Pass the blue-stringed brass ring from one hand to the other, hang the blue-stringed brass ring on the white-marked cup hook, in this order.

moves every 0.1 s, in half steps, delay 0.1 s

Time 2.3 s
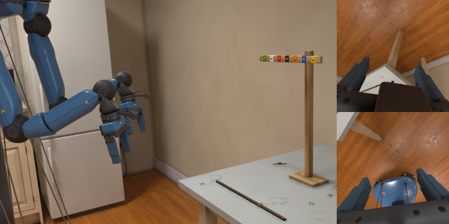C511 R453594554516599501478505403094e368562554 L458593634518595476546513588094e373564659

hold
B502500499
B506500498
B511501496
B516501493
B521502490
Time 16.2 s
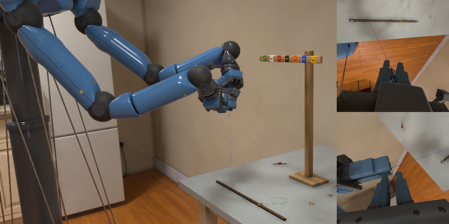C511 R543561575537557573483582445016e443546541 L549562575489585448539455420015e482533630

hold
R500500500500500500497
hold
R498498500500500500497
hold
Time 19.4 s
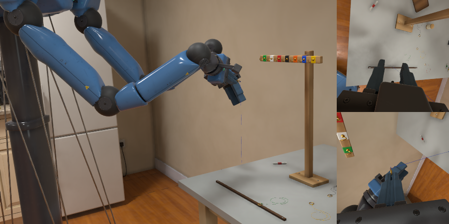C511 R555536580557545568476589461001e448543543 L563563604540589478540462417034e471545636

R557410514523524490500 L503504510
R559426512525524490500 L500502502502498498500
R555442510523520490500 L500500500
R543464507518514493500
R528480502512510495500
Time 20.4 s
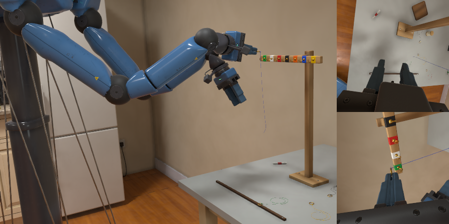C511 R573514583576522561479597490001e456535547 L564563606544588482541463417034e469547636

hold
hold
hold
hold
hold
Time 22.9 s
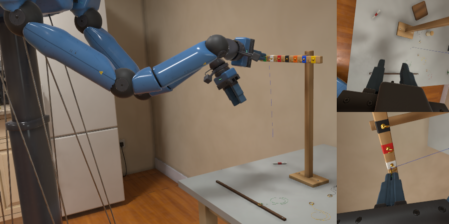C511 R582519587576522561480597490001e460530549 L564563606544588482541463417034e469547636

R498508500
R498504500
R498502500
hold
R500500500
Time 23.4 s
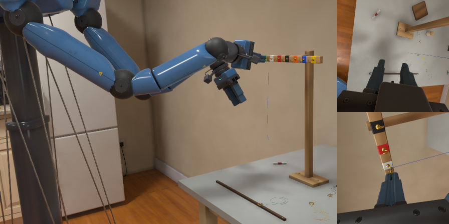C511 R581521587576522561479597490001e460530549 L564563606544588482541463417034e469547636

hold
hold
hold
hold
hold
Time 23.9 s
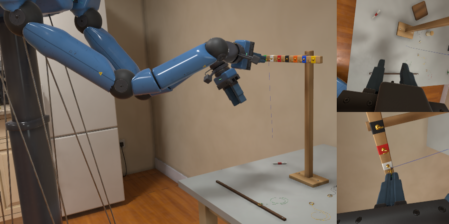C511 R581521587576522561479597490001e460530549 L564563606544588482541463417034e469547636

hold
hold
hold
hold
hold
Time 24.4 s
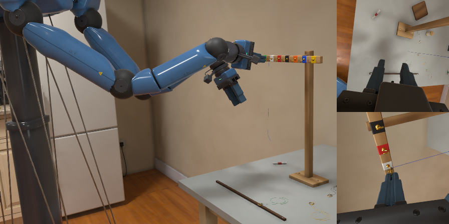C511 R581521587576522561479597490001e460530549 L564563606544588482541463417034e469547636

hold
hold
hold
hold
hold
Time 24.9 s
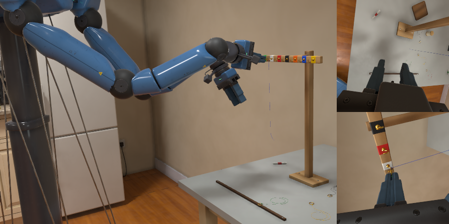C511 R581521587576522561479597490001e460530549 L564563606544588482541463417034e469547636

hold
hold
R498500500500500500535
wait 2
R500498500
hold
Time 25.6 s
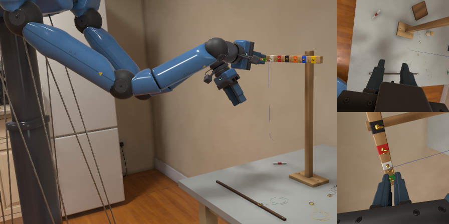C511 R581521587576522561479597490018e460531549 L564563606544588482541463417034e469547636

hold
hold
hold
hold
hold
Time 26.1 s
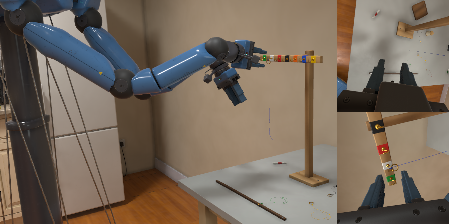C511 R581521587576522561479597490036e460530549 L564563606544588482541463417034e469547636

R496500500
R488500499
R480500493
R467502482
R454504471
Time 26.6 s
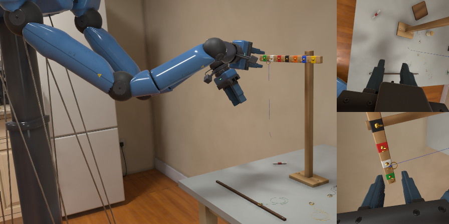C511 R579521586576522561479597490036e458533548 L564563606544588482541463417034e469547636

R443506458
R441506450
R445508452
R453506461
R468504474
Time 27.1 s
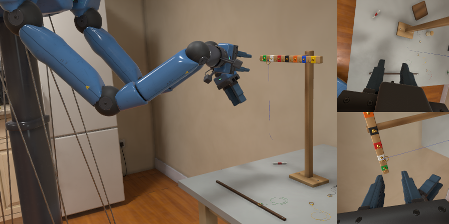C511 R564523575576523561479597490036e447543543 L564563606544588482541463417034e469547636

R483502485
R494500494
hold
hold
hold
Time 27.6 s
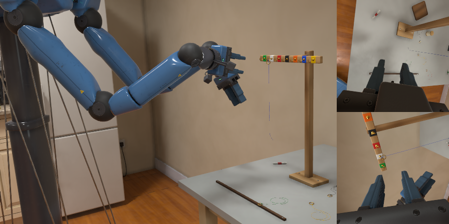C511 R560524571576522561479597490036e443546542 L564563606544588482541463417034e469547636

hold
hold
hold
hold
hold
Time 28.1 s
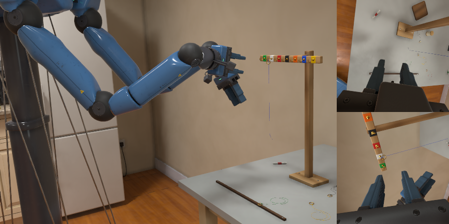C511 R560524571576522561479597490036e444546542 L564563606544588482541463417034e469547636

hold
hold
hold
hold
hold
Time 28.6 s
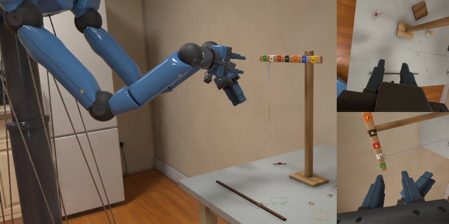C511 R560524571576522561479597490036e444546542 L564563606544588482541463417034e469547636

done
